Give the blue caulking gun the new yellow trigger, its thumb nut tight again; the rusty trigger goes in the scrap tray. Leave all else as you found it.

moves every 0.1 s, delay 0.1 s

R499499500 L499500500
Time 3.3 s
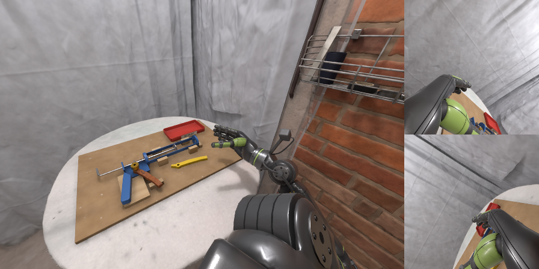C534 R509573359402489516515508598096t515488623i521606624m504606625r487607622l472604602e575618266 L393568289562497578578500438096t515512623i521394624m504394625r487393622l472396602e412621187 E444533

R499498500 L499498500
R499494500e500494500 L499494500e500494500
R499488500e500488499 L499489500e500488500
R499482500e500482499 L499483500e501483499
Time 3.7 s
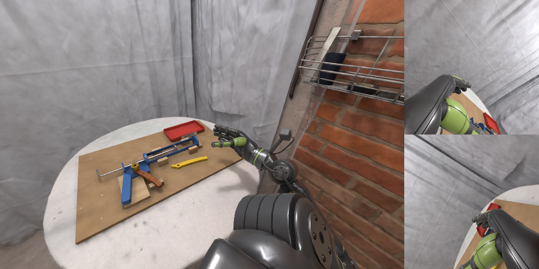C534 R510573359402488516515508598096t515488623i521606624m504606625r487607622l472604602e575618266 L394567289562497578578500438096t515512623i521394624m504394625r487393622l472396602e411621188 E444533

R499478500e500480501 L499479500e500479500
R499474500e502478503 L499474500e498477501
R499475500e502478503 L499475500e498478501
R499477500e501479501 L499478500e499479500
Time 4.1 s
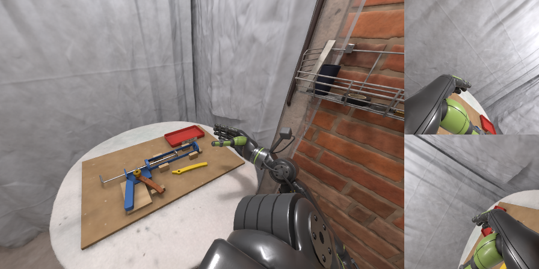C534 R510571359402489516515508598096t515488623i521606624m504606625r487607622l472604602e575619267 L394566289562497578578500438096t515512623i521394624m504394625r487393622l472396602e411622188 E444533

R499479500e500480500 L499480500e500480500
R499479500e500480500 L499479499e500480500
R499480500e499480499 L499480499e501480500
R499480499e499480499 L499480500e501480499
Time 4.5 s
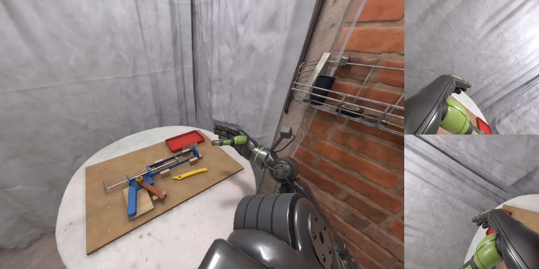C534 R510571359402489516515508598096t515488623i521606624m504606625r487607622l472604602e576617267 L394566288562497578578500438096t515512623i521394624m504394625r487393622l472396602e411620188 E444533

R499478499e500479500 L499479500e500479500
R499478500e501479501 L499479500e500479500
R499479500e500479500 L499480500e501480500
R499480500e499480499 L499481500e501480500
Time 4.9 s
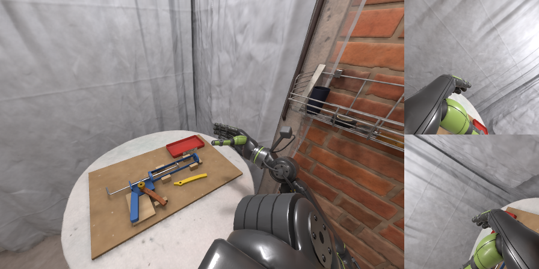C534 R509571359402489516515508598096t515488623i521606624m504606625r487607622l472604602e576618267 L393566289562497578578500438096t515512623i521394624m504394625r487393622l472396602e411621188 E444533

R499478500e499479500 L499479499e500479500
R499478500e500479500 L499478499e500478500
R500477499e500479500 L500477500e499478500
R500479499e500480499 L500479500e500479500
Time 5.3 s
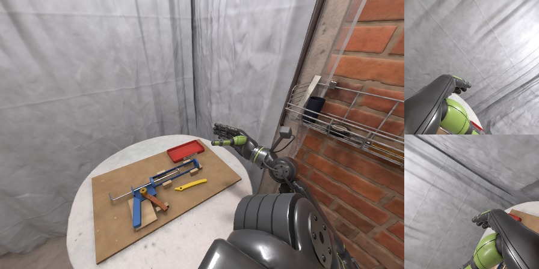C534 R509571359402489516515508598096t515488623i521606624m504606625r487607622l472604602e576618267 L393566288562497578578500438096t515512623i521394624m504394625r487393622l472396602e411621188 E444533

R499479499e500479500 L499479499e500480500
R499482500e499480498 L499482499e502481499
R499486500e496482496 L499487500e504483498
R500492500e497490497 L500493500
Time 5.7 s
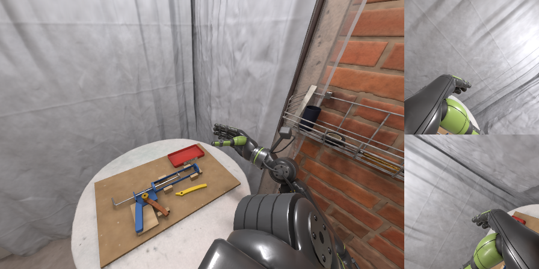C534 R510572359402489516515508598096t515488623i521606624m504606625r487607622l472604602e576618267 L394567288562497578578500438096t515512623i521394624m504394625r487393622l472396602e411621188 E444533

hold
R500499499
hold
hold
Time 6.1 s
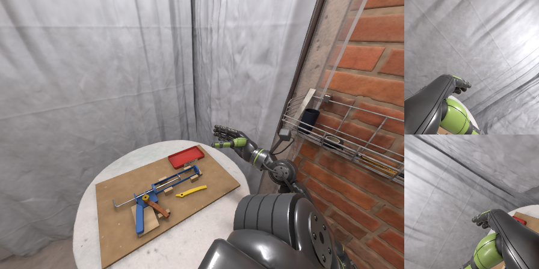C534 R510573359402489516515508598096t515488623i521606624m504606625r487607622l472604602e575618266 L394568289562497578578500438096t515512623i521394624m504394625r487393622l472396602e412621187 E444533

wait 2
R498498499499499502500
R496495499497498506500
R494493499495496511500e499501504
R491490499492495515500e500500505
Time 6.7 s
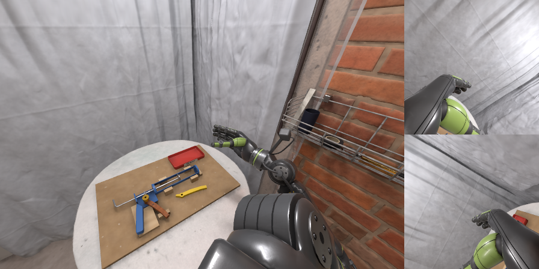C534 R509572359402485515514511598096t515488623i521606624m504606625r487607622l472604602e574618266 L394568289562497578578500438096t515512623i521394624m504394625r487393622l472396602e412621187 E444533

R490488498489493518500e499502507
R489486498487491522500e497504508
R489486499484490526500e497504509
R489485500481488530500e497504510
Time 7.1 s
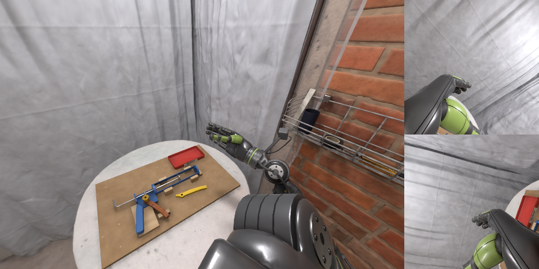C534 R505567358408461509498527596096t515488623i521606624m504606625r487607622l472604602e574619269 L394568289562497578578500438096t515512623i521394624m504394625r487393622l472396602e412621187 E444533

R489485501477485532500e496504512
R489486503474483534500e495504513
R490488505471482535500e495504514
R489491508468479537500e494505515
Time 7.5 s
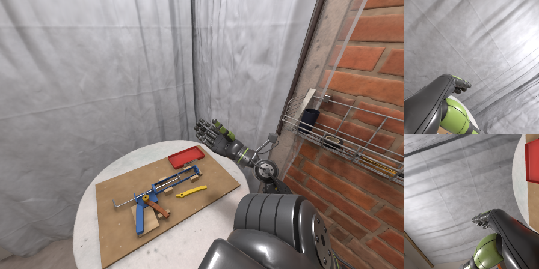C534 R501559359434425511460547579096t515488623i521606624m504606625r487607622l472604602e572621274 L394568288562497578578500438096t515512623i521394624m504394625r487393622l472396602e412621187 E444533

R488495510465477538500e494504516
R486500512461475538500e494504517
R483505513459473538500e494504517
R479511513457472538500e493502518
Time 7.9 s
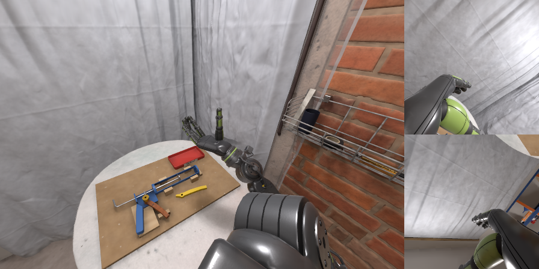C534 R498557365475412540414540532096t515488623i521606624m504606625r487607622l472604602e569623281 L394568288562497578578500438096t515512623i521394624m504394625r487393622l472396602e412621187 E444533

R475516513455472536500e493502518
R469521510452471535500
R465526506450470535500
R461529501450471533500
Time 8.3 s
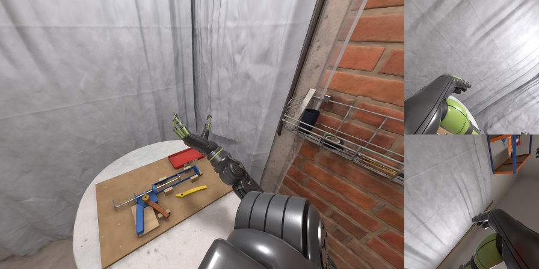C534 R488565373490447584403488480096t515488623i521606624m504606625r487607622l472604602e566624289 L394568288562497578578500438096t515512623i521394624m504394625r487393622l472396602e412621187 E444533

R458531496449472530500
R458532491448474527500e495498519
R458534487447478525500e494497520
R460534485448482522500e491499520 L500499499
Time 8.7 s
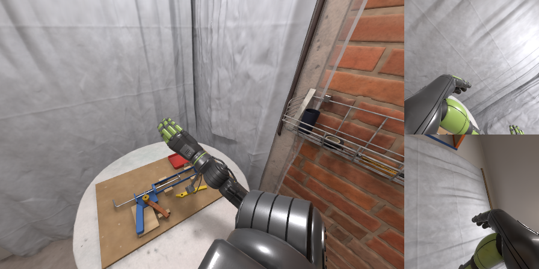C534 R469582372462508592433428479096t515488623i521606624m504606625r487607622l472604602e562625296 L394568288562497578578500438096t515512623i521394624m504394625r487393622l472396602e412621187 E444533

R461534483448485519500e489499520
R464533480449488515500e488498519
R468532477452491511500e488498518
R472532475454494508500e489497518
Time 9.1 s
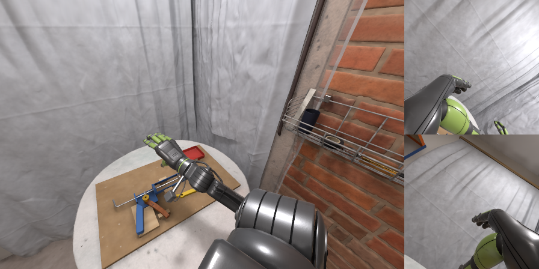C534 R451599364436552556458415531096t515488623i521606624m504606625r487607622l472604602e557625304 L394568288562497578578500438096t515512623i521394624m504394625r487393622l472396602e412621187 E444533

R476530473457496505500e490497517
R480527473461498503500e491496516
R485524474465499501500e492496514
R489522476469500499500e493496512
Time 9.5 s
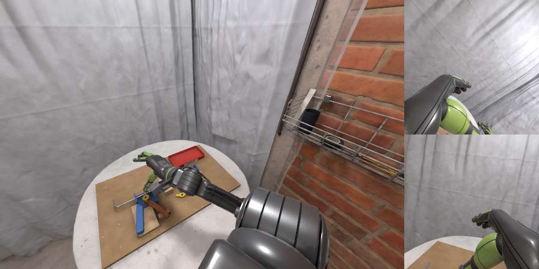C534 R439613352427568511462446575096t515488623i521606624m504606625r487607622l472604602e553624311 L394568288562497578578500438096t515512623i521394624m504394625r487393622l472396602e412621187 E444533

R492519478474501498500e493496511
R494516481478502497500e494497510
R496513484481502497500e495497509
R498511487485501497500e496497507
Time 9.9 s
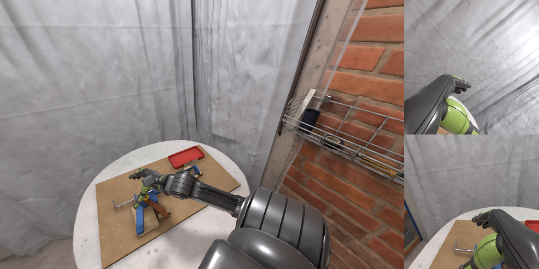C534 R435623342428568484463482591096t515488623i521606624m504606625r487607622l472604602e550623315 L394568288562497578578500438096t515512623i521394624m504394625r487393622l472396602e412621187 E444533

R499508490489501497500e497498505
R500505493494501498500e498499503
R500502496497501499500
hold
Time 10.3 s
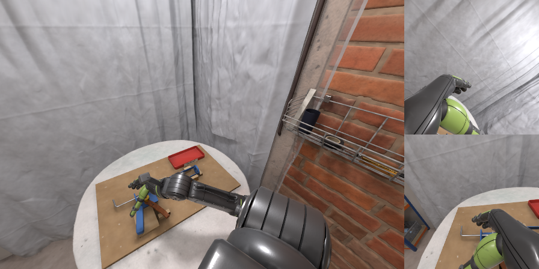C534 R434627337430567474464499593096t515488623i521606624m504606625r487607622l472604602e549622317 L394568288562497578578500438096t515512623i521394624m504394625r487393622l472396602e412621187 E444533

hold
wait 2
R501498499
R501497499
hold
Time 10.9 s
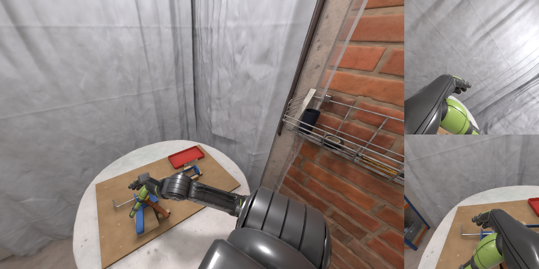C534 R434627337430567474465500594096t515488623i521606624m504606625r487607622l472604602e548622318 L394568288562497578578500438096t515512623i521394624m504394625r487393622l472396602e412621187 E444533

R501498499
hold
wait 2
B502500494
B507499482
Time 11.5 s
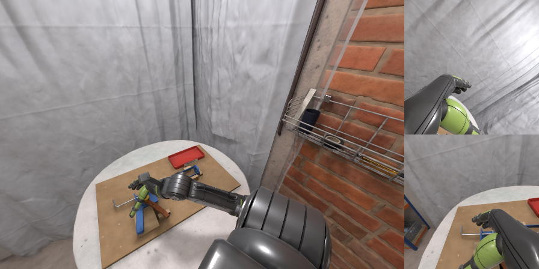C534 R434626337430567474465500594096t515488623i521606624m504606625r487607622l472604602e548622318 L394568288562497578578500438096t515512623i521394624m504394625r487393622l472396602e412621187 E444533

B512498468
B517497455
B521497444
B525496436
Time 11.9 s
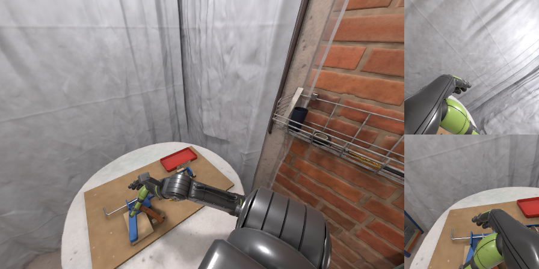C533 R434626337430567474465500594096t515488623i521606624m504606625r487607622l472604602e548622318 L394567289562497578578500438096t515512623i521394624m504394625r487393622l472396602e412621188 E444533

B527496430
B528495426
B528495425
B528495426
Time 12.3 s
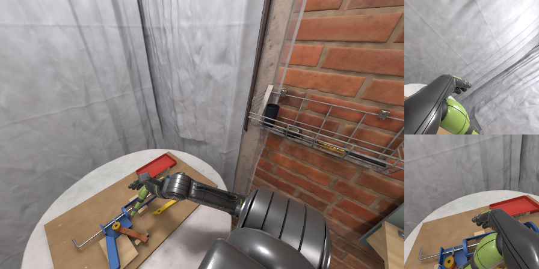C534 R435626337430567474465500594096t515488623i521606624m504606625r487607622l472604602e549622318 L394568289562497578578500438096t515512623i521394624m504394625r487393622l472396602e412621187 E444533

B526496432
B524496438
B520496446
B516497458
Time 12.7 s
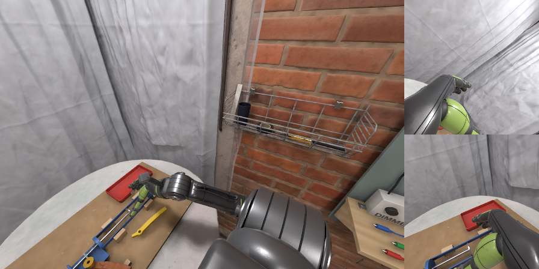C534 R435626337430567474465500594096t515488623i521606624m504606625r487607622l472604602e549622317 L394568288562497578578500438096t515512623i521394624m504394625r487393622l472396602e412621187 E444533

B511499471
B506500484
hold
hold
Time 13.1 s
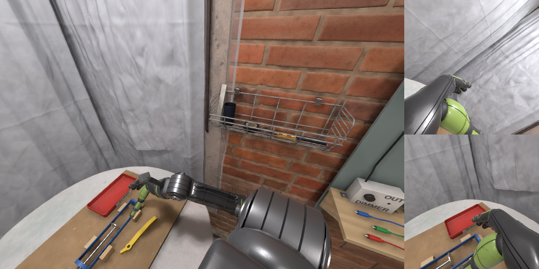C534 R435627336430567474465500594096t515488623i521606624m504606625r487607622l472604602e549622317 L394568288562497578578500438096t515512623i521394624m504394625r487393622l472396602e413621186 E444533

hold
hold
hold
hold
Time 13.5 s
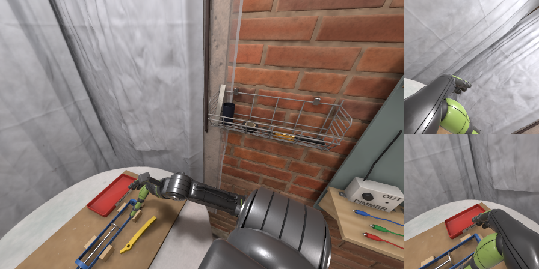C534 R434626337430567474465500594096t515488623i521606624m504606625r487607622l472604602e548622318 L394568288562497578578500438096t515512623i521394624m504394625r487393622l472396602e412621187 E444533

hold
hold
E502501
E518507
E546518
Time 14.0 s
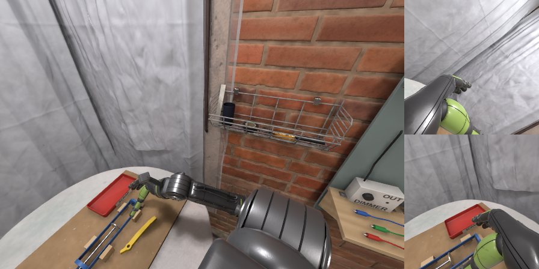C534 R434626337430567474465500594096t515488623i521606624m504606625r487607622l472604602e548622318 L394568288562497578578500438096t515512623i521394624m504394625r487393622l472396602e412621187 E444533

E581532
E610543
E625549
E625549
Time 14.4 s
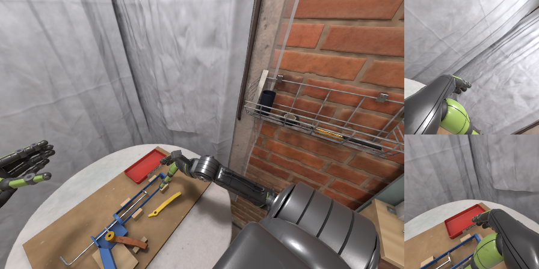C540 R466624350426567494492500600096t515488623i521606624m504606625r487607622l472604602e571620301 L414565315581497558558500419096t515512623i521394624m504394625r487393622l472396602e404619213 E460540

R500499499 E607542
E575530
hold
hold
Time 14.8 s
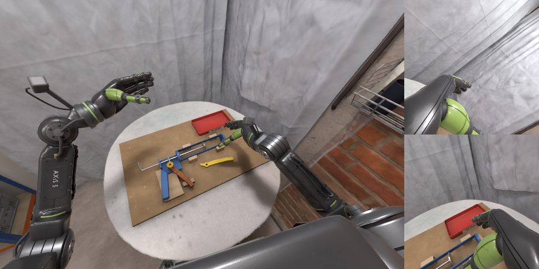C551 R525621353431567529539500592096t515488623i521606624m504606625r487607622l472604602e595616260 L463562345599497514514500401096t515512623i521394624m504394625r487393622l472396602e406615259 E487551

hold
hold
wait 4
Li501500500r500508501l500501501
Li502500500m501500500r500538496l502520507
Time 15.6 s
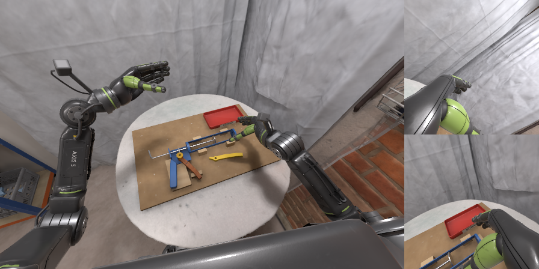C552 R533620351433567533544500590096t515488623i521606624m504606625r487607622l472604602e597616255 L470561348600497508508500400096t515512623i521394624m504394625r487393622l472396602e408615265 E491552

Lm502500500r502563471l505552499
Li502500500r502555450l507563472
Lr502529450l505544452
Lr501507474l502515459
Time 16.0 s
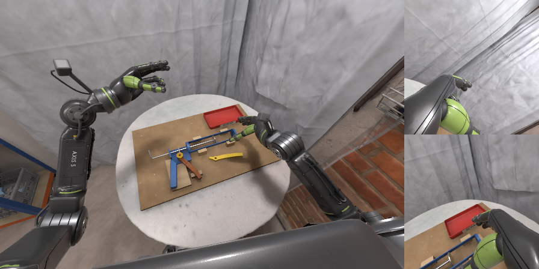C552 R533620351433567533544500590096t515488623i521606624m504606625r487607622l472604602e597616255 L470561348600497508508500400096t515512623i523395624m505394625r488445608l475432608e408615265 E491552

Lr501501494l500500480
Lr501500498
Rm500499500 Lr500499496l501500498
Ri498500500m500485500r500492501l500499501
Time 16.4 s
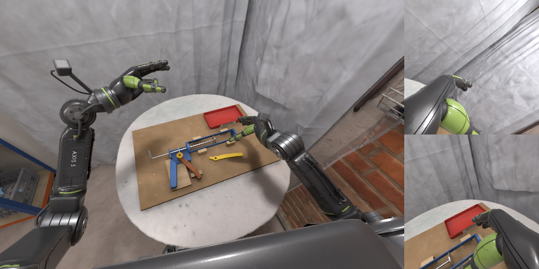C552 R533620351433567533544500590096t515488623i521606624m504606625r487607622l472604602e597616255 L470561348600497508508500400096t515512623i524395624m506394625r490461570l478461561e408615265 E491552

Ri496500500m500453485r500462496l502480507
Ri495500500m501444465r502437471l505448499
Ri496500500m502456453r502445450l507437472
Rm502481463r502471450l505456452
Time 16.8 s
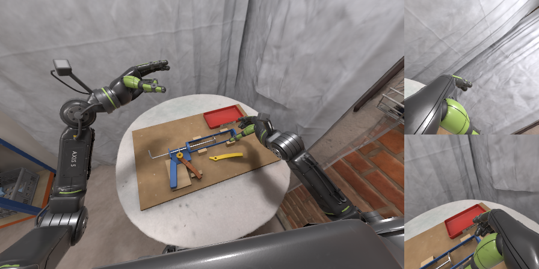C552 R533620351433567533544500590081t515488623i518606624m504563612r487569617l473583609e597616255 L470561348600497508508500400096t515512623i524395624m506394625r490460566l479461560e408615265 E491552

Rr501494474l502485459
Rm501499493l500500480
Rr501500498
Rl501500498
